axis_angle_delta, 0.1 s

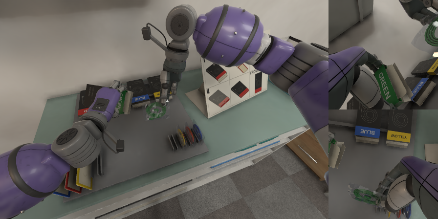R 455 -122 177, -58 39 -71, 66 -28 -69, 4, tips 15 36 124, 23 55 126, 6 55 125, -10 43 56. L 532 20 148, 67 -17 -73, -62 41 -67, 81, tips 16 1 125, 24 -96 126, 6 -96 126, -10 -44 56. Base. Head -19 49. Camera 166 -25 489, 62 -21 -76, -32 -95 0

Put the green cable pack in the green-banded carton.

right position: 0.5 0.2 0.1; rotation: -0.30 0.35 -0.89 8.8; gripper: 0.0; thumb: 0.2 1.7 -0.6; index: -0.2 -1.1 -0.4; middle: 0.0 -0.8 -0.4; ring: 0.0 -0.1 0.0
left position: 0.0 0.0 0.0; gripper: 6.7; thumb: 0.1 -1.9 0.0; index: 0.0 1.0 0.1; middle: -0.1 0.7 0.0; ring: 0.0 0.0 0.0
base: 0.0 0.0 0.0
